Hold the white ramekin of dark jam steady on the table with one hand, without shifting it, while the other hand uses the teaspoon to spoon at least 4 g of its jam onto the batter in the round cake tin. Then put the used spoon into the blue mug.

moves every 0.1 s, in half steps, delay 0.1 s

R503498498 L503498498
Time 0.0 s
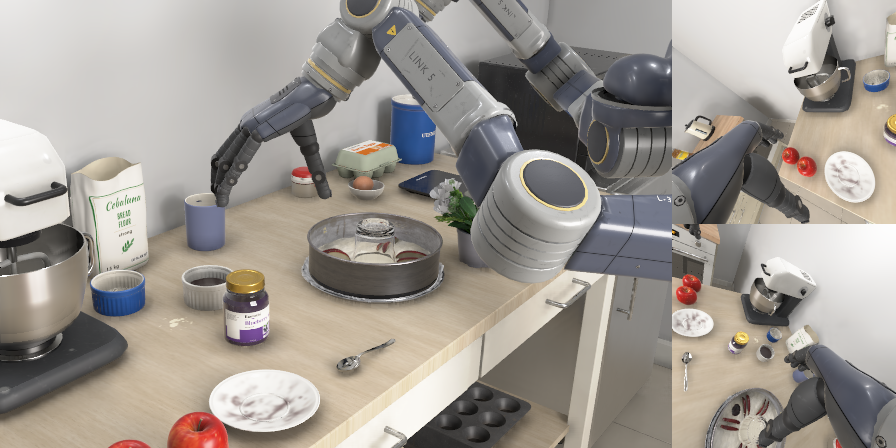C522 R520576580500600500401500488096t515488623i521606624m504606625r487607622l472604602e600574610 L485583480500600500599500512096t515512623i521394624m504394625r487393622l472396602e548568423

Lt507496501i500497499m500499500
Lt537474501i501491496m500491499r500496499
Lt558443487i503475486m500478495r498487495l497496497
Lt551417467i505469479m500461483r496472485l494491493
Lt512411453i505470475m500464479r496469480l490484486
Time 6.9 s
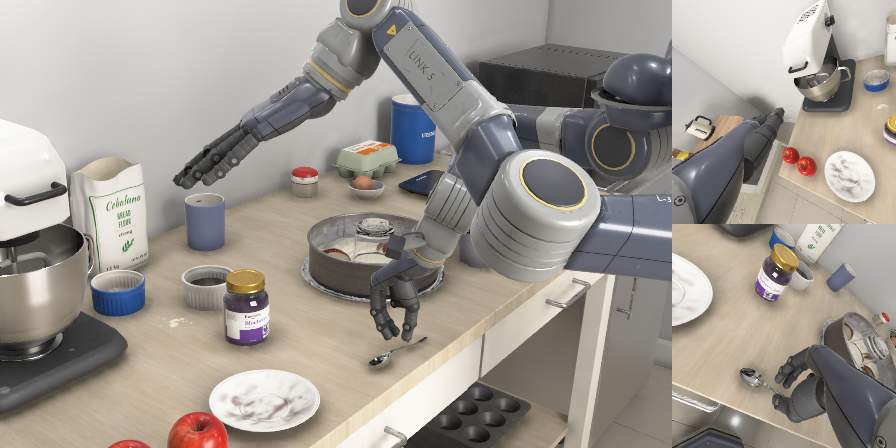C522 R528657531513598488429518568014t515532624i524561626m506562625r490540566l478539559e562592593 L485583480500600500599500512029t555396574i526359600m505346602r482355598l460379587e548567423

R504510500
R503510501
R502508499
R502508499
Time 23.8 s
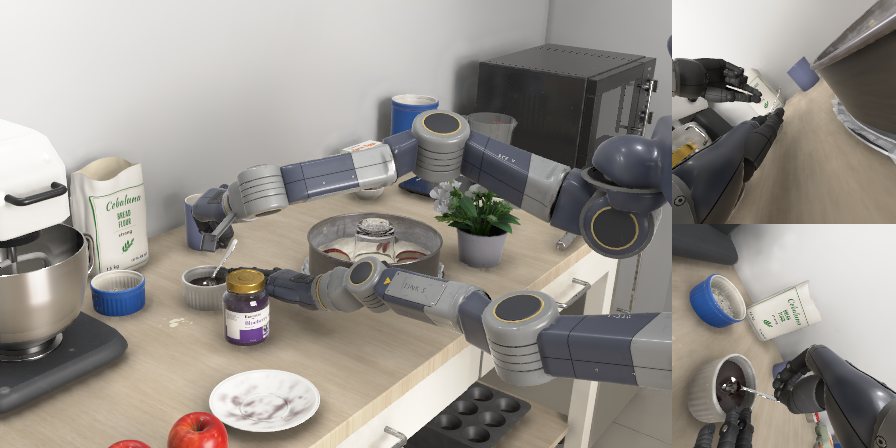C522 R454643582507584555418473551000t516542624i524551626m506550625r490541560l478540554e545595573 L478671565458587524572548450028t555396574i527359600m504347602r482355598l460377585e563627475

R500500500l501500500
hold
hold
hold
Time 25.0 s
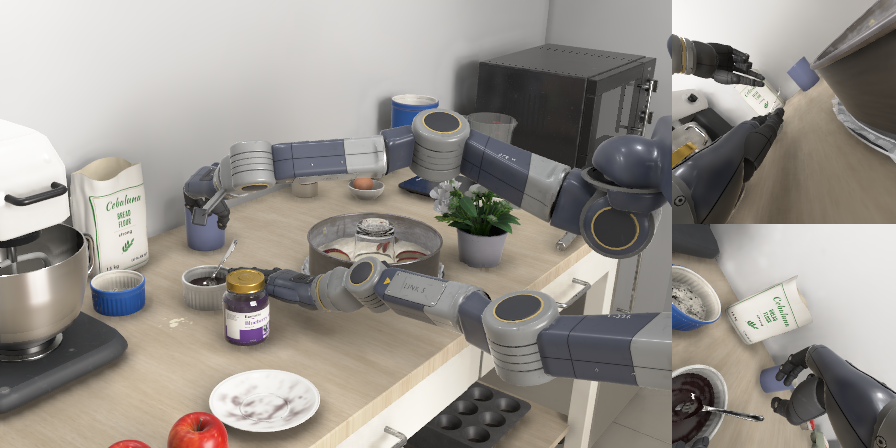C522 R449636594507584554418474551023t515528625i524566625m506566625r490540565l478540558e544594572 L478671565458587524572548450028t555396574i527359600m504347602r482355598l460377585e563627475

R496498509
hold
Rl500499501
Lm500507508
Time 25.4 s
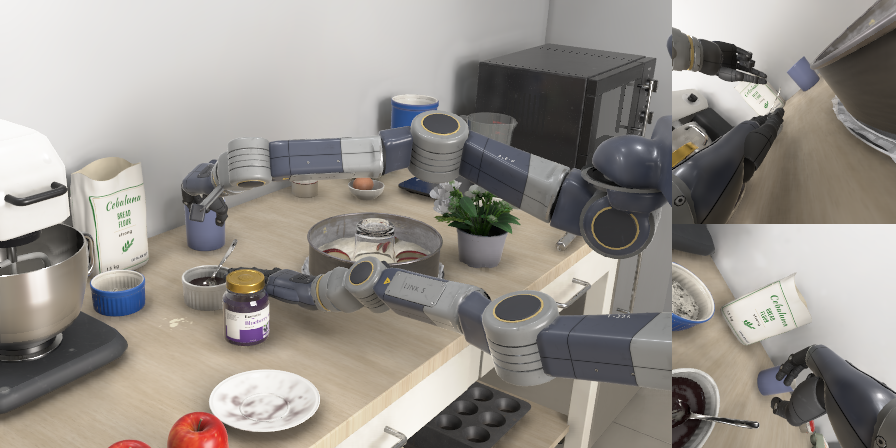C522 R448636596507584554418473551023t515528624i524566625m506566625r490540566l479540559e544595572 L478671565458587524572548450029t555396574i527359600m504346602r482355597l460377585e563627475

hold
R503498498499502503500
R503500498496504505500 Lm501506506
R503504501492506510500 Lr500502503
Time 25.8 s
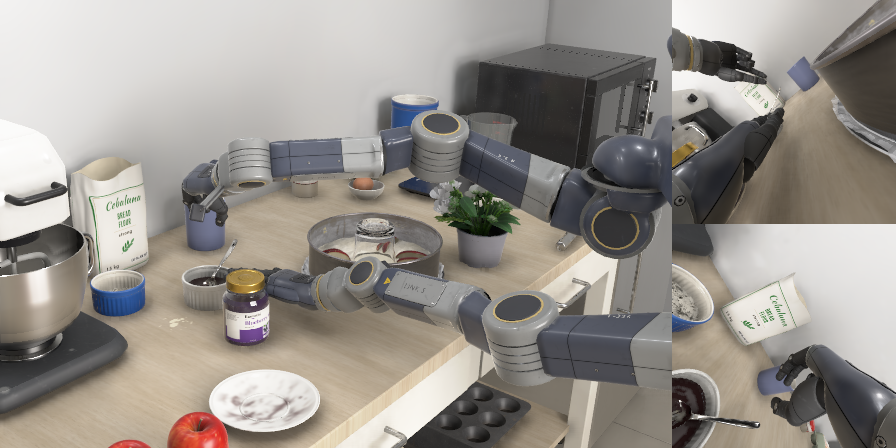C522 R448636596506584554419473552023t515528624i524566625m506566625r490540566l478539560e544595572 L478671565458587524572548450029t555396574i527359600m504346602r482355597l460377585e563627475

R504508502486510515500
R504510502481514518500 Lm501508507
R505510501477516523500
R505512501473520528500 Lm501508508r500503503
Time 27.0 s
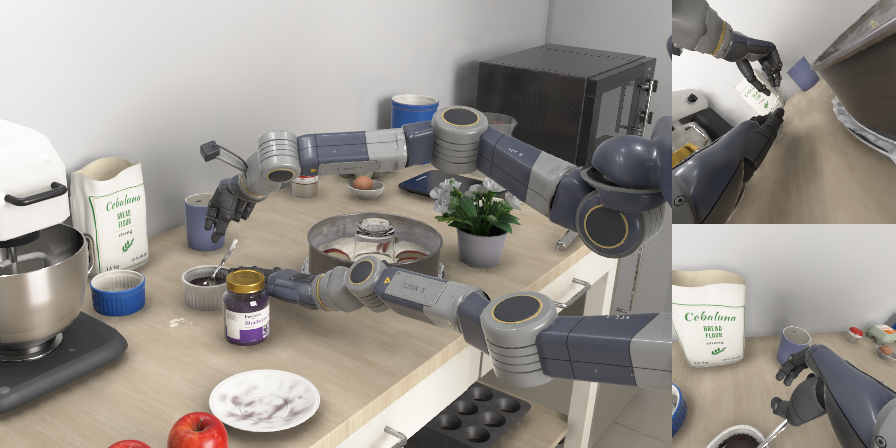C522 R450644597456590498482494598023t515528624i524566625m506566625r490540566l478539560e554596586 L478671565458587524572548450028t555396574i527359600m504347602r482355598l460377585e562627475

R519502512450548537500e526502524 Li500500499m501508508
R522500513452548536500e529502525
R524498513453548535500e529502525 L508508493m501507507
R525498515452548533500e529506525 Li500496495
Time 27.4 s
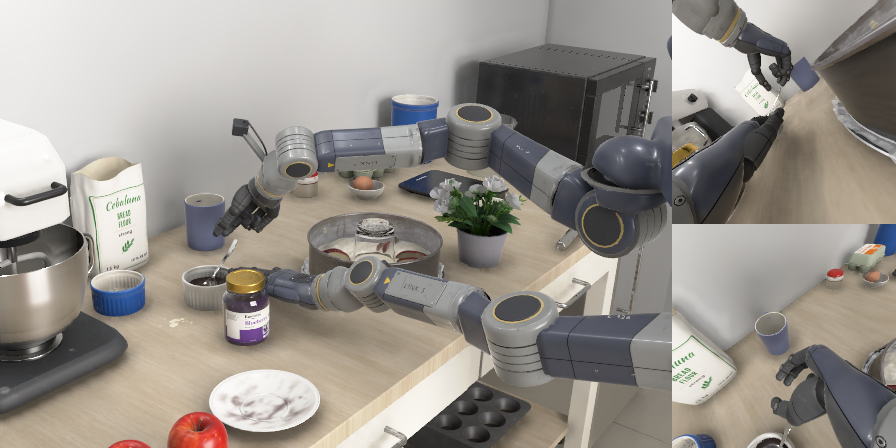C522 R454643600427568488518534592023t515528624i524566625m506566625r490540566l478539560e563596594 L478671565458587524572548450027t555396574i526361603m504347602r482356598l460377585e563627475

R527498514453548530500e527504521 L506506494
R528500511455546527500e525502518 L506506494
R527498510461542524500e524504516
R525498511463538520500e523502514 Lr500501501
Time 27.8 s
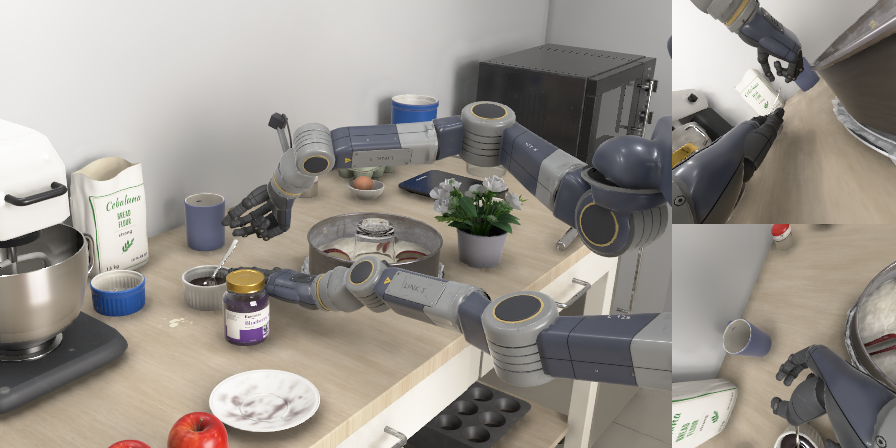C522 R458643603414550496534564569023t515528624i524566625m506566625r490540566l478539560e568596597 L478671565458587524572548450028t555396574i526360601m504347602r482355598l460377585e563627475

R524502509466536518500e522502513 Lm501507507
R523500507472532515500e518502510
R519500505477526512500e517502509
R516498504480520510500
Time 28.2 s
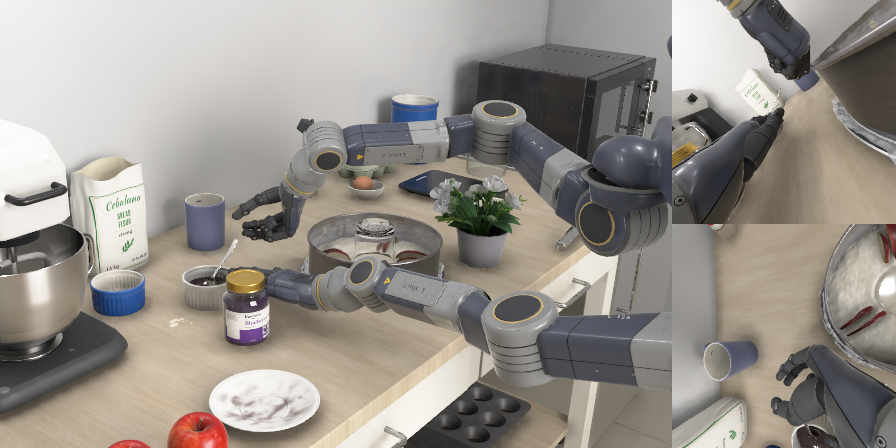C522 R463643606408539508539582542023t515528624i524566625m506566625r490540566l478539560e573596600 L478671565458587524572548450028t555396574i526359601m504347602r482355597l460377585e563627475

R513500502485514506500
R510500501491510505500
hold
hold
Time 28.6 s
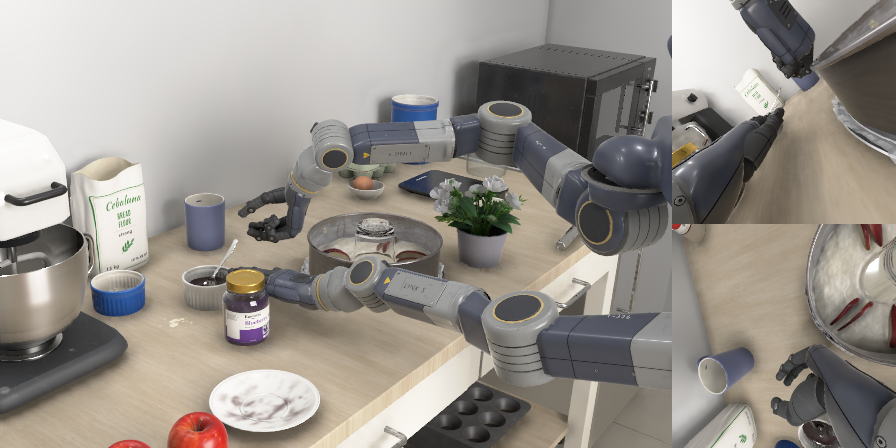C522 R465643607408536514538588529023t515528624i524566625m506566625r490540566l478539560e576597602 L478671565458588524572548450028t555396574i526359601m504347602r482355597l460377585e563627475

hold
R499504491
R494508482
R490514471499500498500
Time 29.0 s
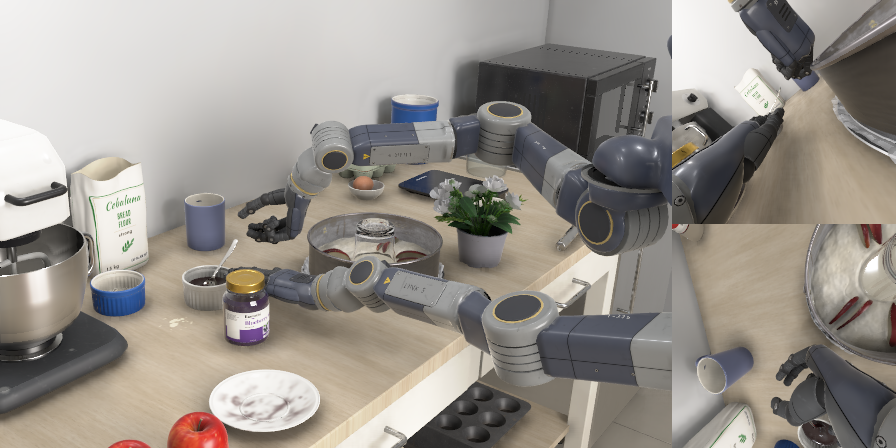C522 R464643606408536514538588529023t515528624i524566625m506566625r490540566l478539560e575597602 L478671565458587524572548450028t555396574i526359601m504347602r482355597l460377585e563627475

R487520463
R487520463
R488516465
R491514470 Lm501507508
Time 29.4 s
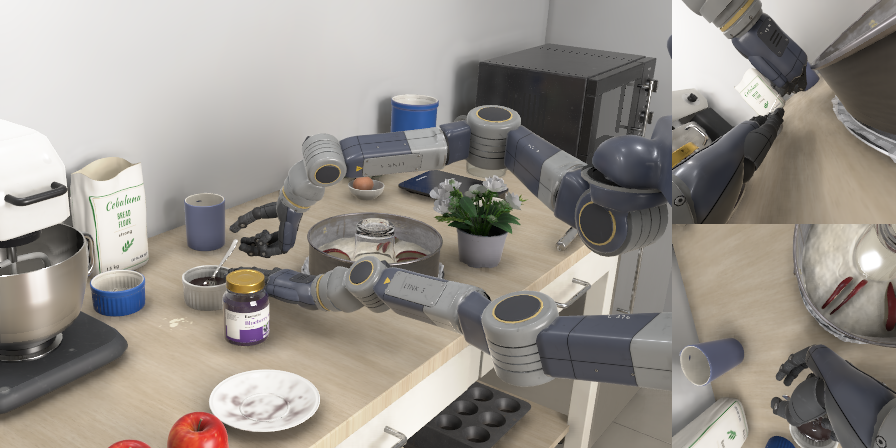C522 R461647599408536514539587529023t515528624i524566625m506566625r490540566l478539560e571598600 L478671565458587524572548450028t555396574i526359601m504347602r482355597l460377585e563627475

R494512474
R495508480 Lr500501502
R497504488 Lm501506507
Lr500502502
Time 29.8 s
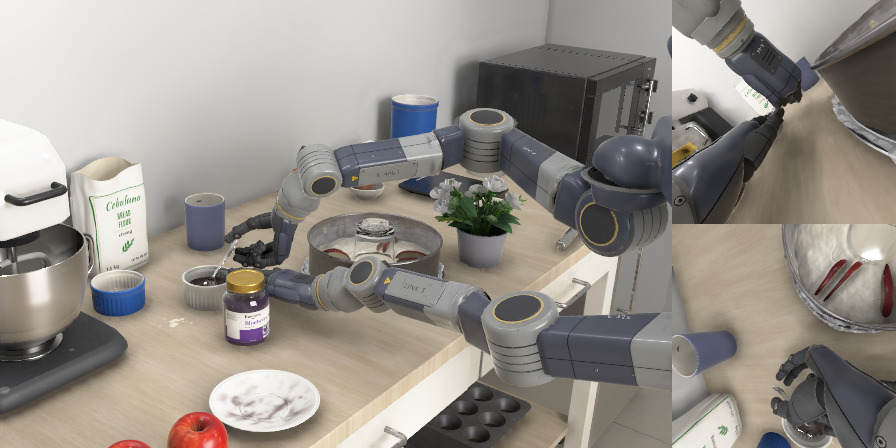C522 R459650594408536514539587529023t515528624i524566625m506566625r490540566l478539560e568599598 L478671565458587524572548450028t555396574i526359601m504346602r482355597l460377585e563627475

R501500497 Lm501505506r500501501
Lm501506507r500501501
Lr500502502
Rt500504500i500496500m500496500 Lm501507507r500501501
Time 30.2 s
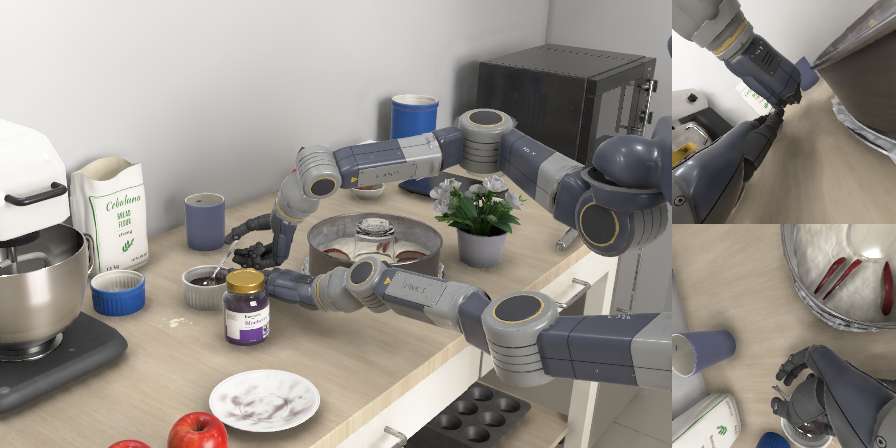C522 R459650593408536514539587529023t515528624i524566625m506566625r490540566l478539560e567600598 L478671565458587524572548450029t555396574i526359601m505346602r482355597l460377585e563627475

Rt500505500i500495500m500495500 Lm501506506r500501501
R502498499i500495500m500495500 Lr500502502
Rt500504500i500495500m500495500 Lm500506505
Rt500504500i500495500m500495500 Lm500507507
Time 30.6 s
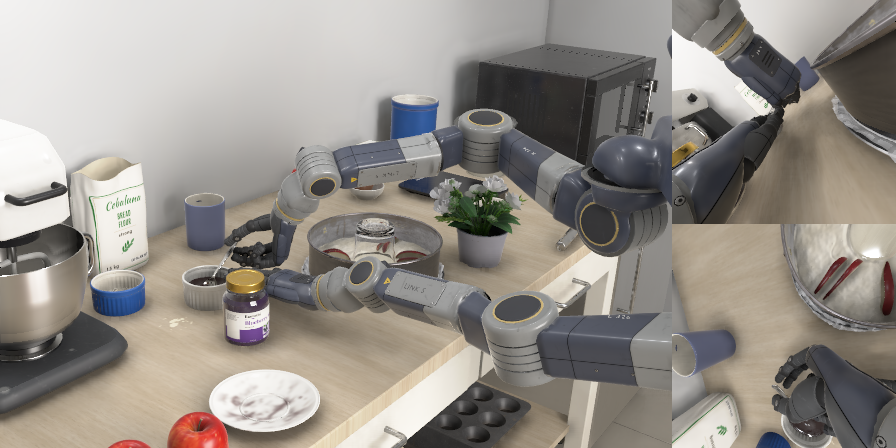C522 R459650593408536514539587529014t515532624i524561625m506561625r490540566l478539560e567600598 L478671565458587524572548450029t555396574i526359600m505346601r482355597l460377585e563627475

Rt500504500i500494500m500495500
Rt500504500i500494500m500495500 Lm501508507
Rt500504500i500494500m500495500 Lm501507507
Rt500504500i500495500m500494500 Lm501508508
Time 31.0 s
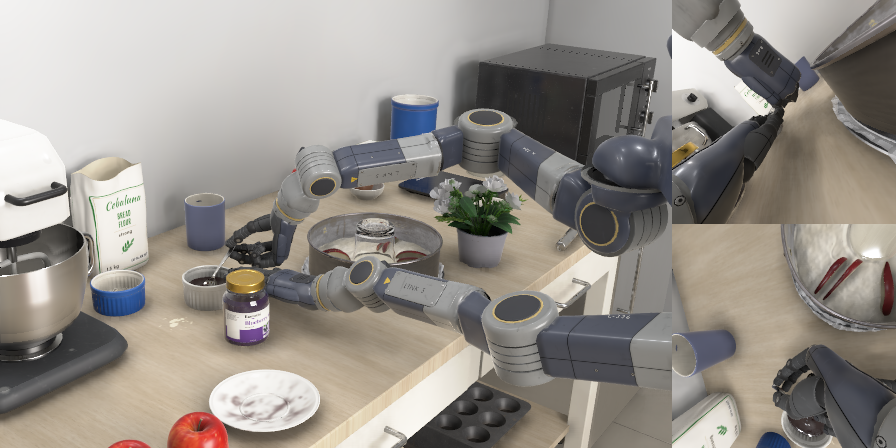C522 R459650593408536514539587529003t515537624i524555626m506555626r490540566l478539560e567600598 L478671565458588524572548450028t555396574i526359600m504347601r482355597l460377585e563627475

Rt500504500 Lm500506507
Rt500504499i499497499m500498499
Rt501513495i498494497m499495496r500501498l501501498 Lm500507508
Rt502521491i497490495m499491494r500500497
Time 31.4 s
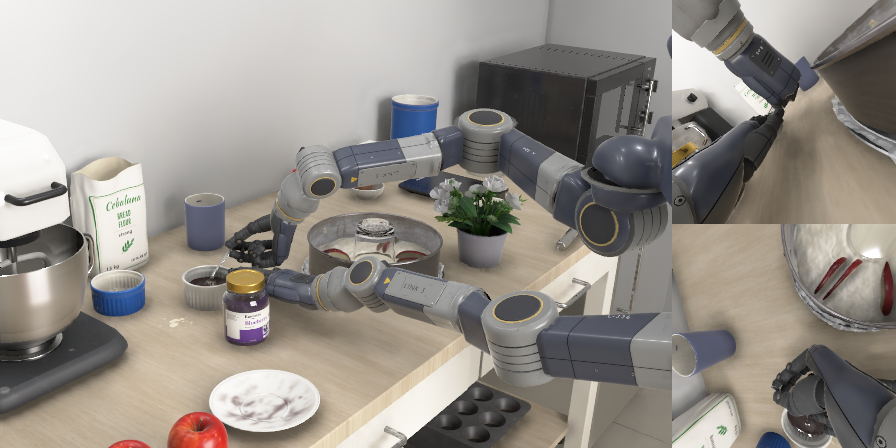C522 R459650593408536514539587529000t515538625i524551626m506552626r490540566l478539559e567600598 L478671565458588524572548450028t555396574i526359600m504347601r482355597l460377585e563627475

Rt503522490i497489495m499490494l501501497
Rm499489494r500500497
Rr500500497l500500498 Lm501507508
Rl500500498
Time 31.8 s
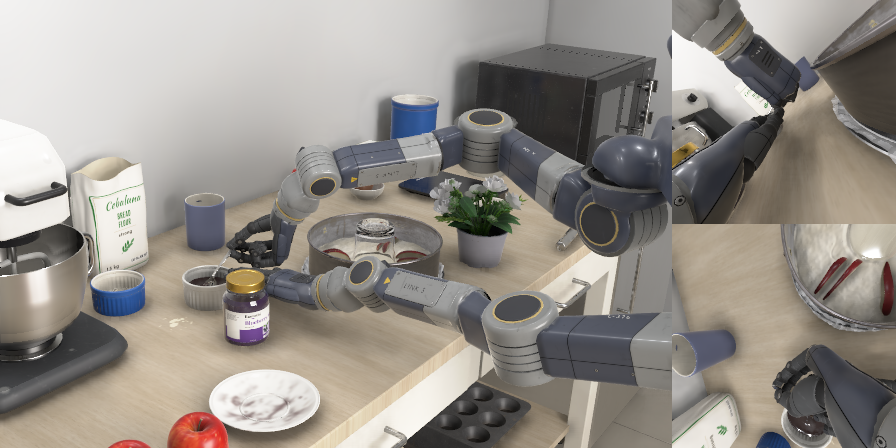C522 R459650593408536514539587529000t515540624i524551625m505552625r490540562l479540556e567600598 L478671565458588524572548450028t555396574i526359600m504347602r482355597l460377585e563627475

Ri497488495r500500497l500500498
Lm501506506
Rr500501497l500501498
Re498490497
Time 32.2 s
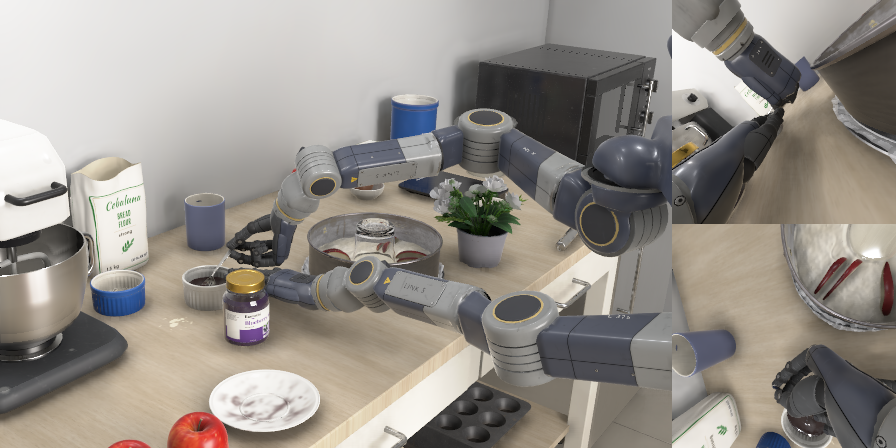C522 R459650593408536514539587529000t514540624i525550625m504552625r490540559l479540554e567600598 L478671565458587524572548450028t555396574i526359600m504346602r482355597l460377585e563627475

Re496478493 Lm501507507
Rr500501498l500501498
Lr500502503
hold
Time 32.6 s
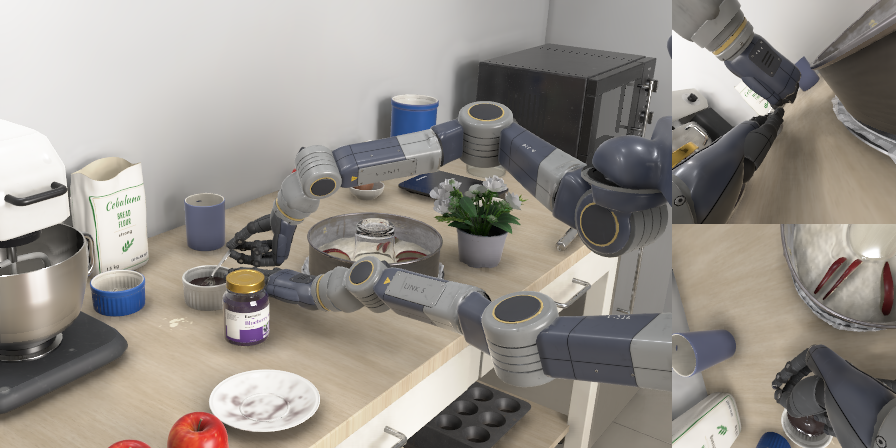C522 R459650593408536514539587529000t515540624i525550625m504552625r490541557l478542552e567596597 L478671565458587524572548450028t555396574i526359600m504347602r482355597l460377585e563627475

Rr500502499
Lr499501501
hold
R500498500500498500500 Lm501507507
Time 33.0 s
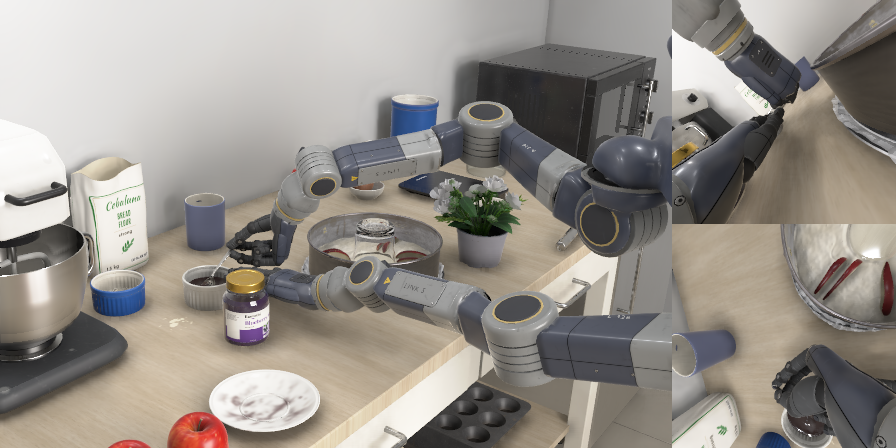C522 R459650593408536514539587529000t515540624i525550625m504552625r490543556l478542551e567596597 L478671565458587524572548450028t555396574i526359600m504347602r482355597l460377585e563627475

R496498500500492500500
R492498502500486500500
R489498504500480500500 Lr500502502
R486498508500476500500 Lm501507508
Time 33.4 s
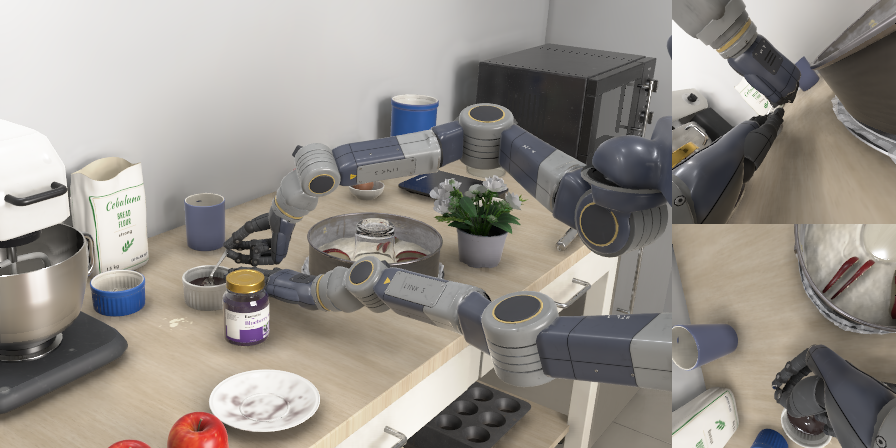C522 R458650594407537507537587532000t515540624i525550625m504552625r490543556l478542551e567597597 L478671565458588524572548450028t555396574i526359600m504347602r482355597l460377585e563627475

R484498508500476500500t503521491i495488494
R484496508496474498500
R484494508489474497500
R482488509483474499500 Lm501507507
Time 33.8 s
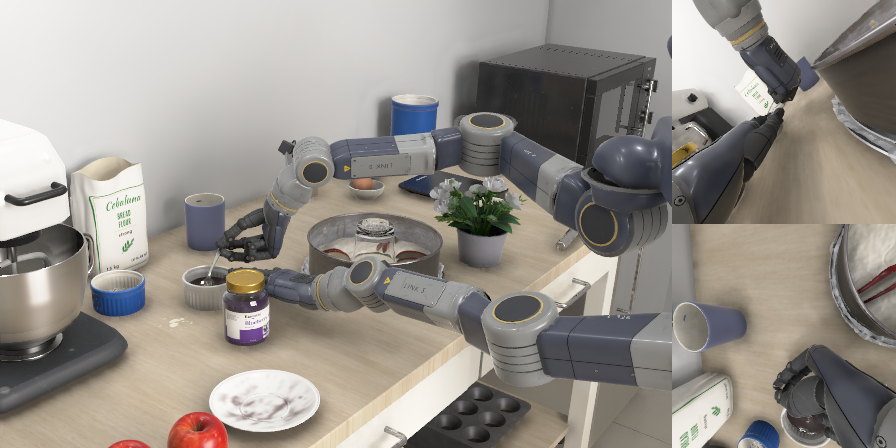C522 R454650595408538488531588536000t514540624i522551625m504552625r490543556l478542551e568601598 L478671565458587524572548450029t555396574i526359600m504347602r482355597l460377585e563627475

R480484510477474497500 Lr500502502
R478478511478472499500
R476472507484468505500 Lm501507507
R478472506491470508500
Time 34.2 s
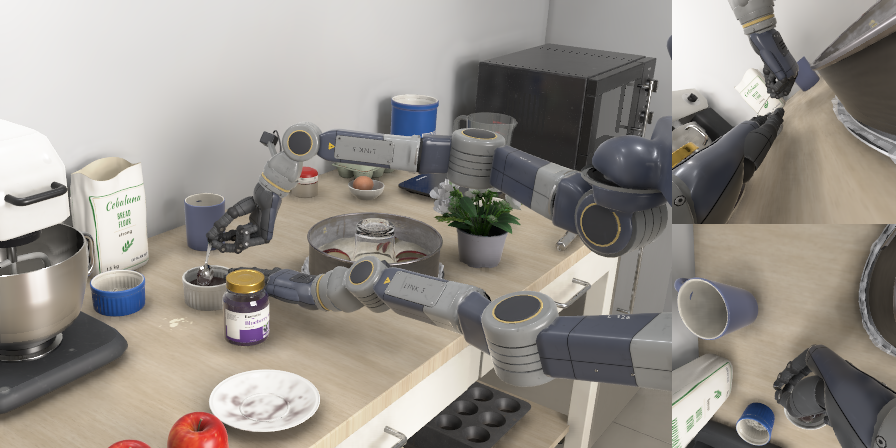C522 R449646596414535464526593528000t514540624i522551625m504552625r490543556l478542551e564607596 L478671565458587524572548450028t555396574i526359600m504347602r482355597l460377585e563627475

R486478504492476507500 Lr501502502
R494486501496486505500 Li500500499
R497492499499494503500
hold
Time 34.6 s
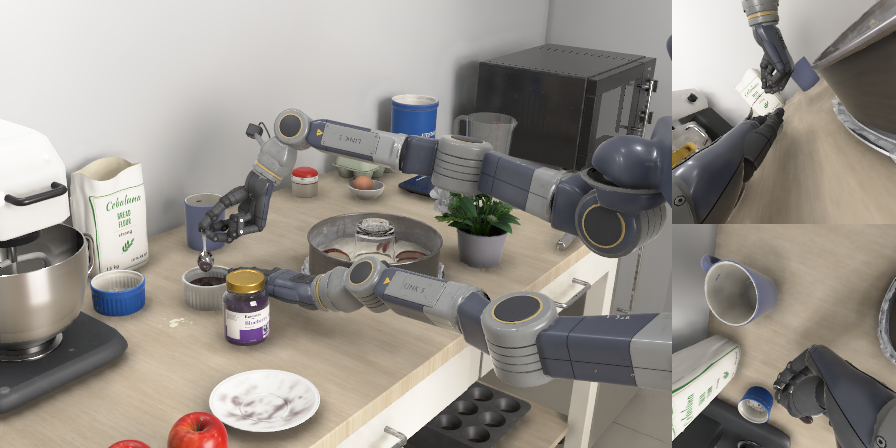C522 R446642597419529450518595527000t514540624i522551625m504552625r490543556l478542551e558608591 L478671565458587524572548450028t555396574i526360601m504347602r483355597l460377585e563627475

Li501496495
Lr500502503
hold
Rt502521491i498488495 Lr500502502
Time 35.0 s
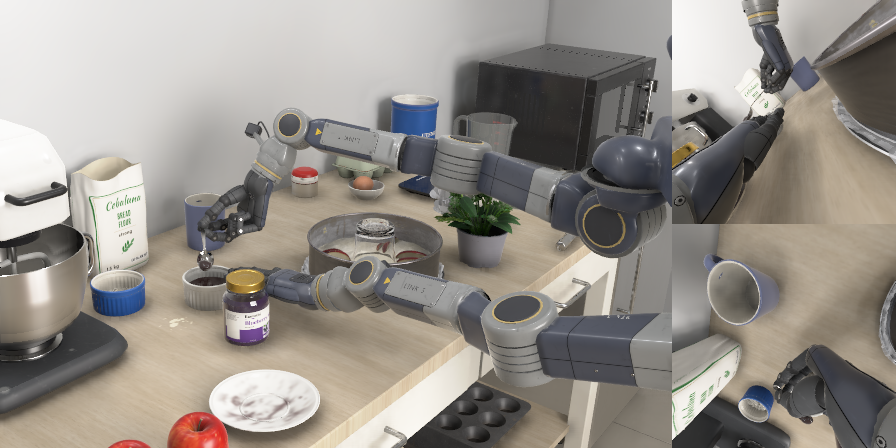C522 R446642597419529449517595527000t514540624i522551625m504552625r490543556l478542551e557608590 L478671565458587524572548450028t555396574i527360601m504347602r483355598l460377585e563627475

Li500497496
hold
hold
R509490499500498500500 Lr500502503
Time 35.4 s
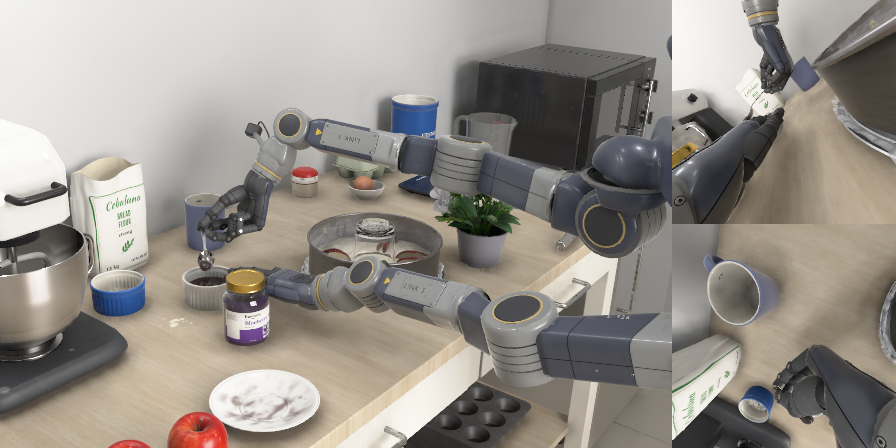C522 R446642597419529449517595527000t514540624i523551625m504552625r490543556l478542551e557608590 L478671565458587524572548450028t555396574i526360601m504347602r483355597l460377585e563627475

R517480501501494497500
R530468508504486495500 Lr499502502
R542460517506482494500 Lm501506507
R556464532508480493500
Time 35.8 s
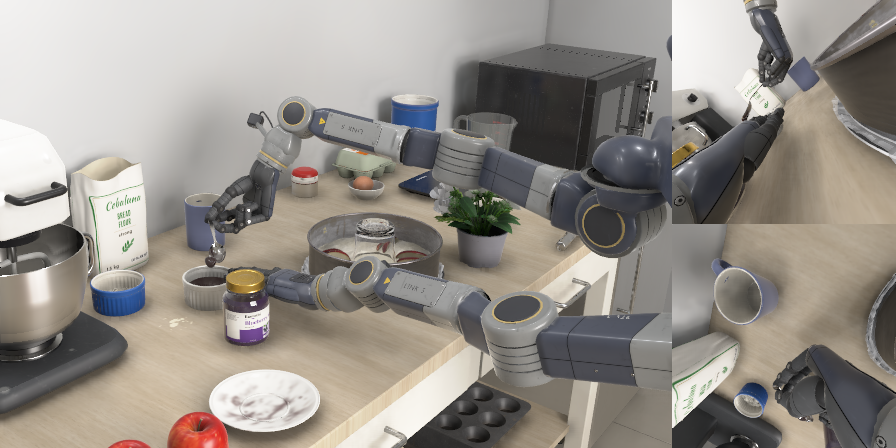C522 R450637598423532444518594530000t514540624i523550625m504552625r490543556l478542551e558606591 L478671565458587524572548450028t555396574i526360601m504347602r482355598l460377585e563627475

R565470543510478494500
R572478550513478495500 Lr500502503
R573482556514478496500 Lm501506506
R573486556514478496500 Lm501505506
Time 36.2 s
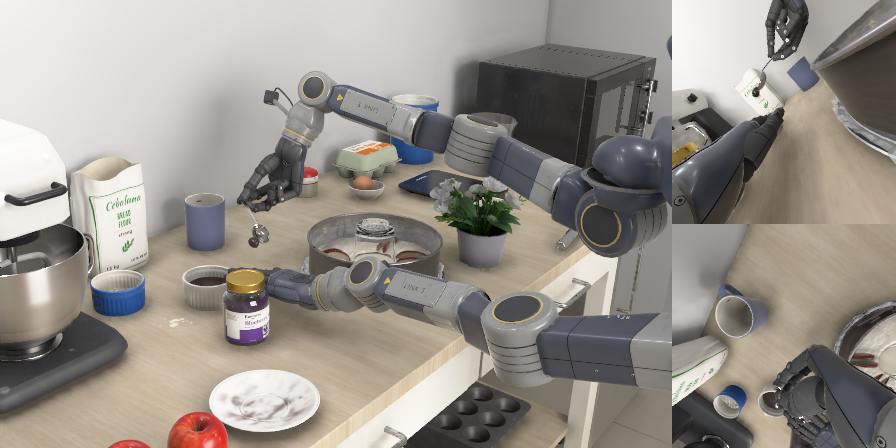C522 R465632608435540436516590541000t514540624i523550625m504552625r490543556l478542551e563601595 L478671565458587524572548450028t555396574i526360601m504346602r482355597l460377585e563627475

R572484555516478495500 Lr500502502
R566486549520480498500 Lr500501501
R559486540522484501500 Lm501510509
R549488527526486505500 Lm501510509r500502502
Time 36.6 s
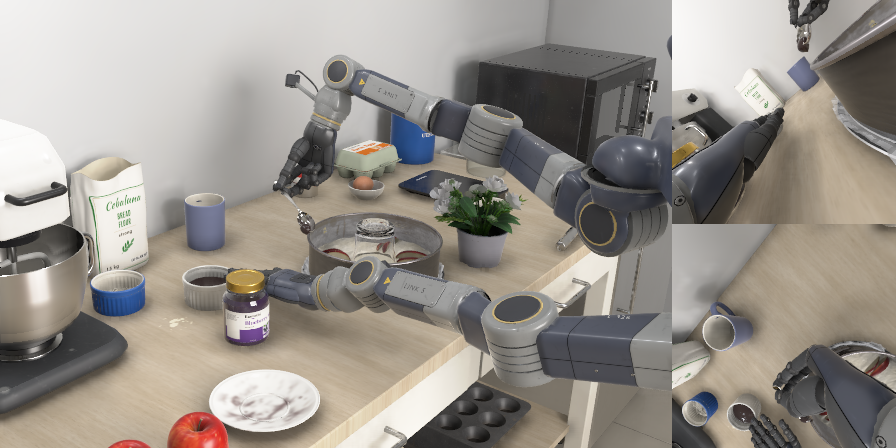C522 R480629620446550433510583554000t514540624i523550625m504552625r490543556l478542551e570598599 L478671565458587524572548450028t555396574i526359601m504346602r482355597l460377585e563627475

R538488517531488509500 Lm501509508
R534490510533490513500 Lm501506505
R533492508533492513500
R532498507532494514500 Lm501506506
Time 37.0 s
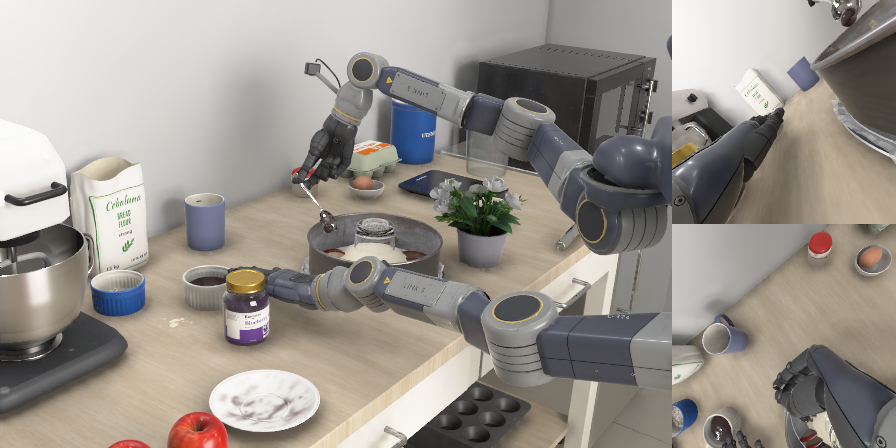C522 R488628625447561442499568573000t514540624i523551625m504552625r490543556l478542551e585596606 L478671565458588524572548450028t555396574i526359601m504347602r482355597l460377585e563627475

R532504507529494513500 Lm501507507
R533514504524496513500
R532520502522500513500
R525516499515500510500
